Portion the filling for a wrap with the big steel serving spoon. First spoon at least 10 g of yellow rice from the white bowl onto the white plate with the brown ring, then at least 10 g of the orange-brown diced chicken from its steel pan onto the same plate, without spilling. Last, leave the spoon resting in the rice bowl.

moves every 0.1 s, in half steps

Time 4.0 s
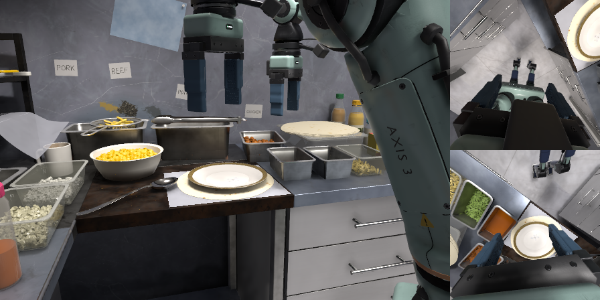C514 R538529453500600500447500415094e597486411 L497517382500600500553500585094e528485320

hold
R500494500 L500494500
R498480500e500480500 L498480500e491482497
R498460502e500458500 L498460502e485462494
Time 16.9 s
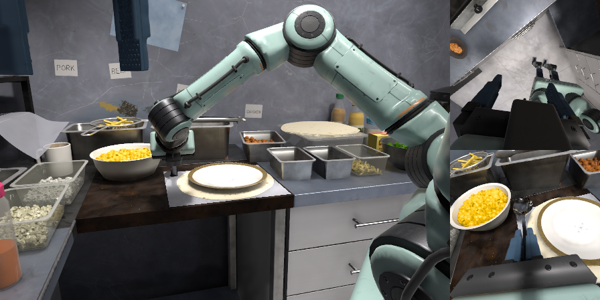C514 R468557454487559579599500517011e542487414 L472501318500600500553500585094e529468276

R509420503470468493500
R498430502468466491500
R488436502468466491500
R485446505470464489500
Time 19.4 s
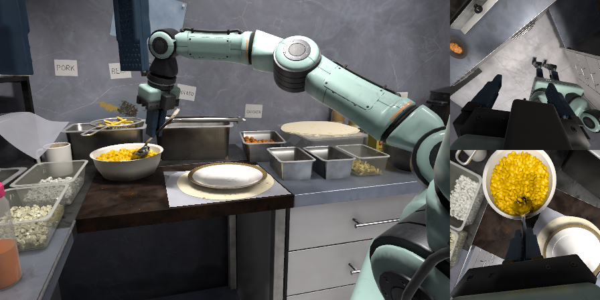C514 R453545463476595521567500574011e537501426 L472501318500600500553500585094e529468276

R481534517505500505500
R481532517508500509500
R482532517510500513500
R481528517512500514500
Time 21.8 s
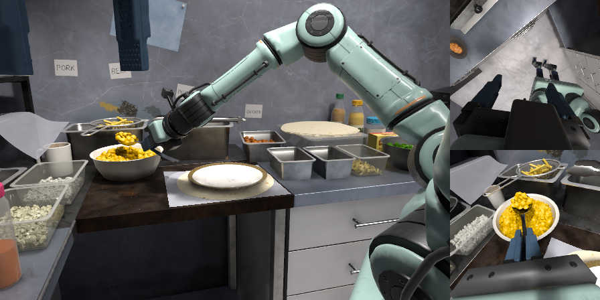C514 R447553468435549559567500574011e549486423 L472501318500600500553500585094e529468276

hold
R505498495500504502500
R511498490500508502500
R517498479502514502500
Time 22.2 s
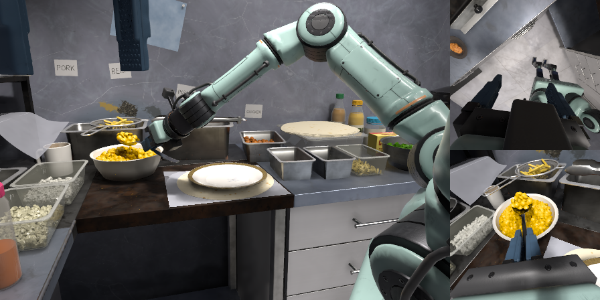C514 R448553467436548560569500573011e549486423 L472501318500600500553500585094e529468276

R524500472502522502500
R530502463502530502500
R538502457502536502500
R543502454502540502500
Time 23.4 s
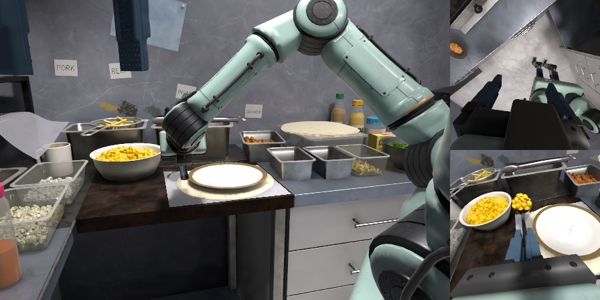C514 R474554447486547587599500516011e543483409 L472501318500600500553500585094e529468276

R569514477494518499500
R570518481494514499500
R568520481492510499500
R564522484490506500500
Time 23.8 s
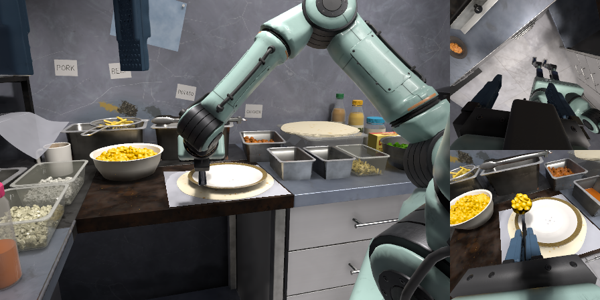C514 R487557443494551586600500507011e547480409 L472501318500600500553500585094e529468276

R560524484488504500500
R553522487484502499500
R541518489477500498500
R527508492471500499500
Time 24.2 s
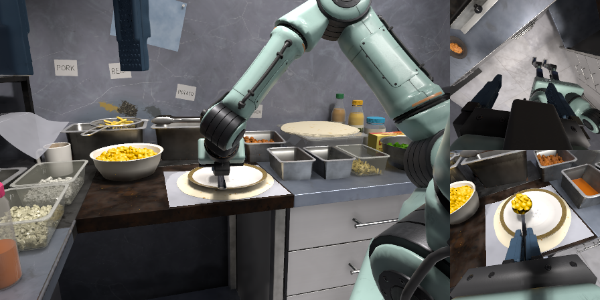C514 R498561440496560580600500505011e553476411 L472501318500600500553500585094e529468276

R515500495467500499500
R506490501463500498500
R501484506459500499500
R497476509457500499500
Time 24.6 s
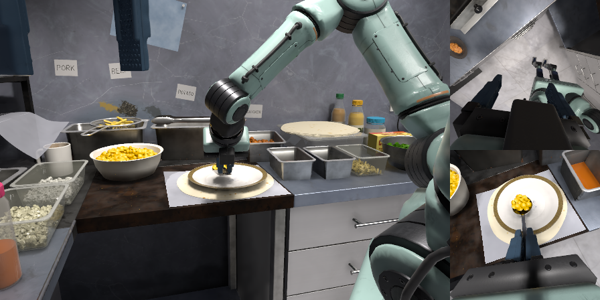C514 R500560440497578563600500505011e563473414 L472501318500600500553500585094e529468276

R498470512457500499500
R499466516457500499500
R499464518457500499500
R500464522457500499500
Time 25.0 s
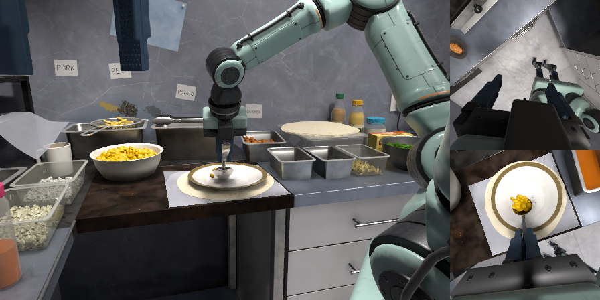C514 R500554443498592538600500505011e570472418 L472501318500600500553500585094e529468276

R498462525457500499500
R498462527457500499500
R498464527457498499500
R499466529457498499500
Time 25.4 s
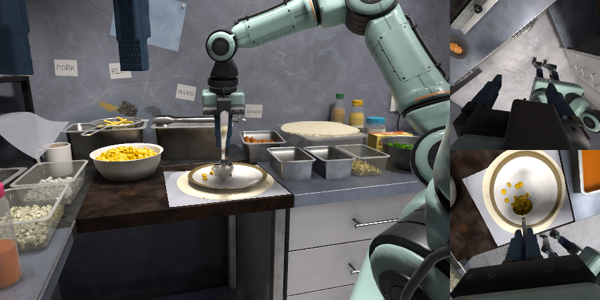C514 R499547448499599511600500505011e571474422 L472501318500600500553500585094e529468276

R499466531457500497500
R499468531459500497500
R499470531459500499500
R499472529459500499500
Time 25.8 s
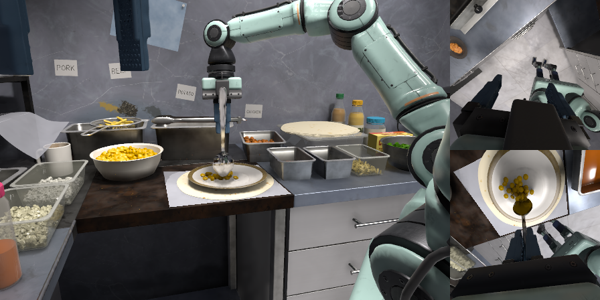C514 R499541453501599483600500505011e565481430 L472501318500600500553500585094e529468276

R499474529459500499500
R500480524465500498500
R499484520471500499500
R500490512480500499500
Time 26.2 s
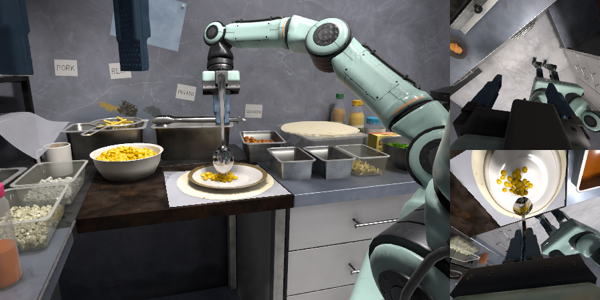C514 R499537458502592460600500505011e557493437 L472501318500600500553500585094e529468276

R501494508488500500500
R501498504494500499500
hold
hold
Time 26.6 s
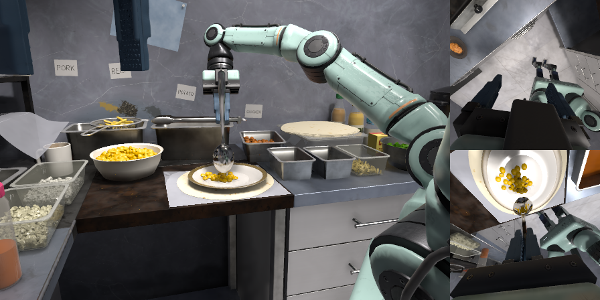C514 R499536459502589455600500505011e554497438 L472501318500600500553500585094e529468276

hold
hold
R502492500504500499500
R504486501508500501500
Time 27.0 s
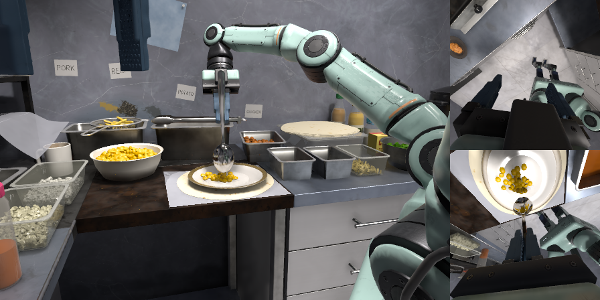C514 R499535459503590456600500505011e554497438 L472501318500600500553500585094e529468276

R509476503516502501500
R515470506522502500500
R524466512529502501500
R536466521531502501500
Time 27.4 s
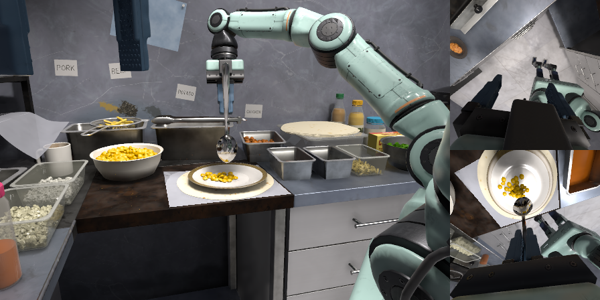C514 R502530461501595470600500504011e559489435 L472501318500600500553500585094e529468276

R550472532531502501500
R563478540528502499500
R573484549526502500500
R577488552524502500500
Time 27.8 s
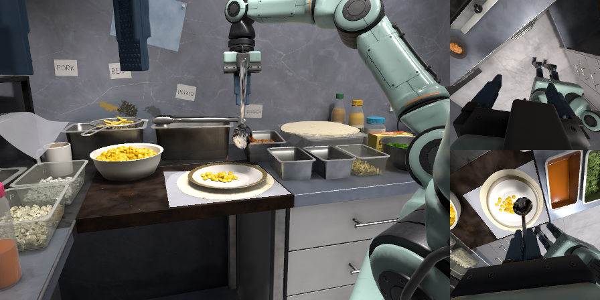C514 R514526469500599488600500503011e570479430 L472501318500600500553500585094e529468276

R578490554522502500500
R576492555522502500500
R566498558520502501500
R557504564518502499500
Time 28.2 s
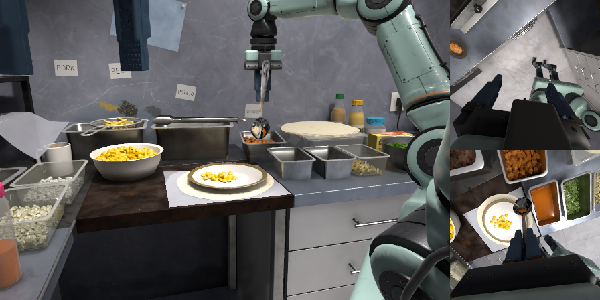C514 R528525480500600502600500501011e581474427 L472501318500600500553500585094e529468276

R539512569512502500500
R526518573510502498500
R511524569
R503522558504502499500
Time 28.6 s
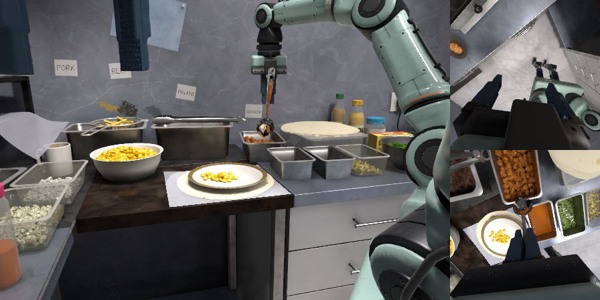C514 R532529493500600507600500500011e580477430 L472501318500600500553500585094e529468276

R501518544
R501510528
R500504514
hold
